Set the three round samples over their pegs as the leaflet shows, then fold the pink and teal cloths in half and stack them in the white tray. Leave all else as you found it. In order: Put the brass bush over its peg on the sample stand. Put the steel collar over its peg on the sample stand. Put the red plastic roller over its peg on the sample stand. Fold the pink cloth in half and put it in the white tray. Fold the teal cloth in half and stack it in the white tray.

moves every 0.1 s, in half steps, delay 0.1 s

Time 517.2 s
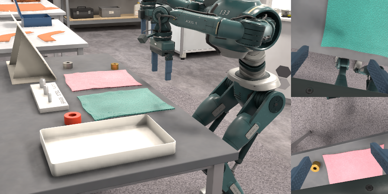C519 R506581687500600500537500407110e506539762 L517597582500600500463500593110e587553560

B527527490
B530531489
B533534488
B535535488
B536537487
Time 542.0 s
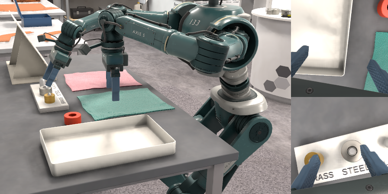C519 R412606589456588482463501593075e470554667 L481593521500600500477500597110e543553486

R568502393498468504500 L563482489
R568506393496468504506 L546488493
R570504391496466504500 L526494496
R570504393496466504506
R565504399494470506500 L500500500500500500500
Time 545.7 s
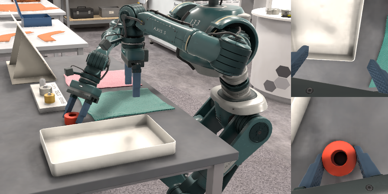C519 R443624540465583457422500563055e477566637 L493590519500600500477500597110e555553482

R500444502
R497420510
R490418525500502500500
R476436556
R466464587
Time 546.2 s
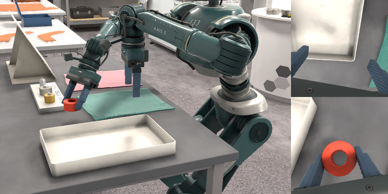C519 R442610542464583457423500563055e475558640 L493590519500600500477500597110e555553482

R458486607
R458496611500500498500
R456502613
R456504613500502498500e497498600
R456502613
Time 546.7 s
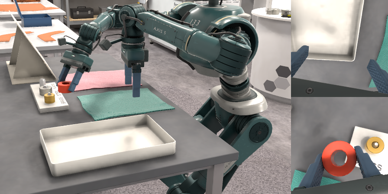C519 R432605568464583457423500564055e470556665 L493590519500600500477500597110e555553482

R456500613
R458502613502502500500
R458502611
R458500611
R456500611
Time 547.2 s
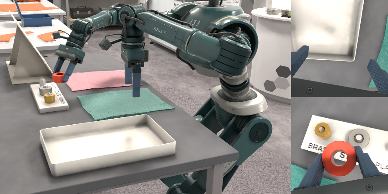C519 R420605598464583457424500565055e473557689 L493590519500600500477500597110e555553482

R458500607500502500500
R463502597
R470502578e519502539
R478500556e512498523
R488498529
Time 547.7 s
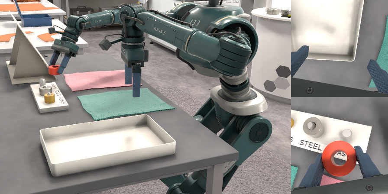C519 R410605624463583457424500565055e479559705 L493589519500600500477500597110e555553482

R497500510
hold
hold
R483502481
R465504462
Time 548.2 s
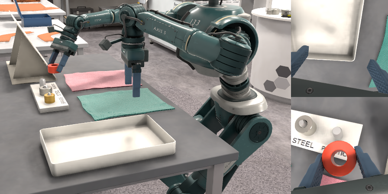C519 R408605627463583458424500565055e480559706 L493590519500600500477500597110e555553482

R456506449
R456508451
R467516464
R480526477
R491534491
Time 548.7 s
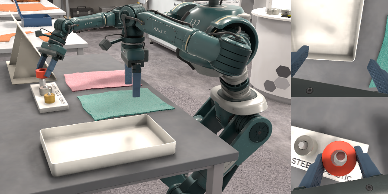C519 R398608616464583457424500565055e473561692 L493590519500600500477500597110e555553482

R498540498
R500544502
R500544500
R500528500
hold
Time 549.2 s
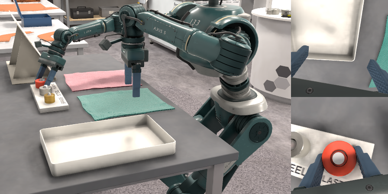C519 R398619615464583457424500565055e473566690 L493590519500600500477500597110e555553482

hold
R500504500500500500518
hold
hold
hold
hold
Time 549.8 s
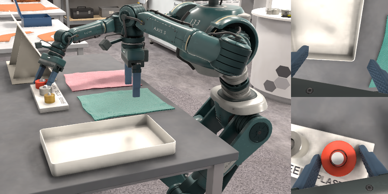C519 R398619616463583457424500565073e473566690 L493590519500600500477500597110e555553482

hold
R500472500 L492500529502512500495
R502442504500504496500 L482502561504524502487
R514422523499518488497 L475504592504538502500
R529428544499532480500 L470504610504546504492e424490530
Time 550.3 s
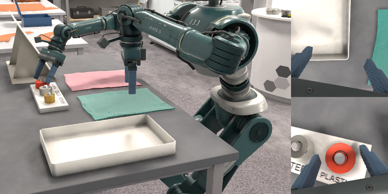C519 R398612616464583458426502567073e473564691 L491590527499600502488498599097e551553483

R538450559496546474500 L469506625506550504500e415486540
R545476567496554468495e519468545 L467506629506550506492e413486548
R547490569498556468500e521472543 L465506627506550506500
R547492571500558470497 L465504627506552506492
R547492573500558472500 L467504627507552508500
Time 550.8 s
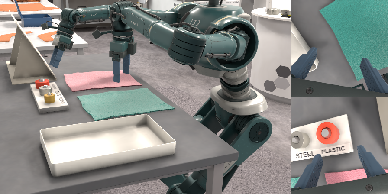C519 R409602632470591471464517592062e477554701 L482591560498600507533494594077e529550494

R547492573500560476497 L467506625507550510492
R549490571502560478500 L465506627507550510500
R549490571502560478497 L465504627505550510492
R547492571505562480500 L465504627505550510500e441498597
R547490573505562482497 L465504625505550510492e451498598
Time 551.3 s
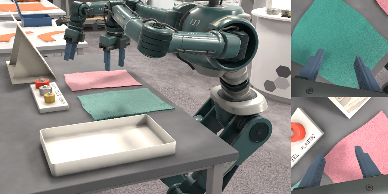C519 R421599651478597486520518596056e484551713 L473592593496599513572494569057e508551516

R549490573507564485500 L467506621505548512500e459504597
R549490571507562487497 L470504612505544512496e467504597
R547488571509562489500 L474502590503536510500e478504580
R547490571509562489497 L481502564503526508500e488502555
R547488569512564493500 L488502533502514504500
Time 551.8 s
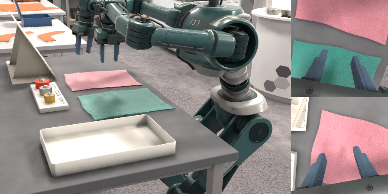C519 R434596670486599503570507571047e492549722 L466594621494598518593499536045e498551541

R545490565512560495500
R538490555510550497500
R529494544508538497500
R516496523504520498500 L500500500
R505498508502506498497
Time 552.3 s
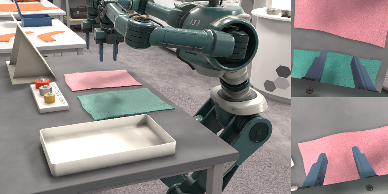C519 R443594684494599516594501533047e499550728 L465594624494598520595500533045e497551545

R500500500502500500497
hold
R500500500500500500500
hold
hold
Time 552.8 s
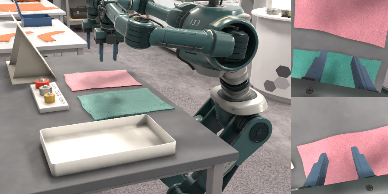C519 R444594685494598516595500532044e500550729 L465594624494598520594500533045e498551545

R500524500e502500502 L495522512
R502548500 L492548525
R502570500 L489570537500502500500
R504580500 L487580543
R504584502 L487584543
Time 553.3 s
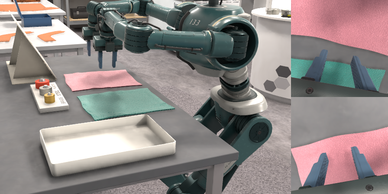C519 R444605685494598516595500532044e500552729 L463604629494598520595500532045e496555549

R504580502500502500500 L489580537
R502570500 L492570525
R502560500 L495560510e501526512
R500544500e496504496 L498544504
R500530500 L500530500
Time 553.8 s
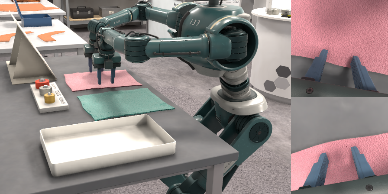C519 R445624685495598517595500531044e499557729 L461623636494598520595500532045e496566557

R500514498 L500516500
R500514500
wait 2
R500512500
R500510500498500500490 L500506500500500500490
R500508500498500500490 L500506500500500500490
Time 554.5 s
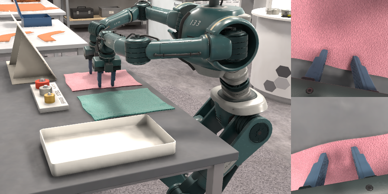C519 R445624685494598517595500531044e499557729 L461625636493598520595500532045e496568558

R500508500500500500490 L500506498498500500490
R498508500500500500490 L498506498498500500490
R498508500500500500490 L498506498498500500490
R498508500500500500490 L498506498500500500490
R500508500500500500490 L498506498500500500490
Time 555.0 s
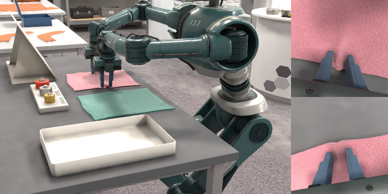C519 R445624685494598516595500531020e499557729 L461625636493598520595500532020e496567558

R500508502500500498492 L498506498500500500492
R500508502500500498492 L498506498498500500492
hold
hold
L498506498500500498500
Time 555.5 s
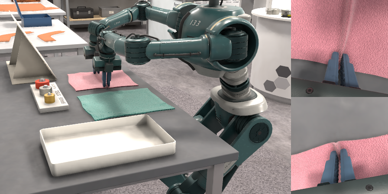C519 R445624685495599516595500531006e499557729 L461625636493598520595501532006e496567557

hold
hold
hold
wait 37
R500478502 L498476498
R498444502 L498442498
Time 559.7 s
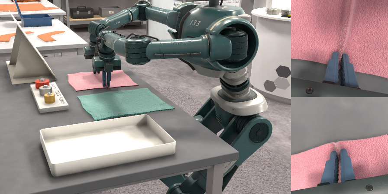C519 R445624685495599516595500531006e499557729 L461625636494598520595500532006e496568557

R498408500 L500406500
R500388498 L502388500e500436504
R496378496500498500500 L502378498500498500500
R489380493502494500500 L502380496500494500500
R476384480504484502500 L503386490500484500500
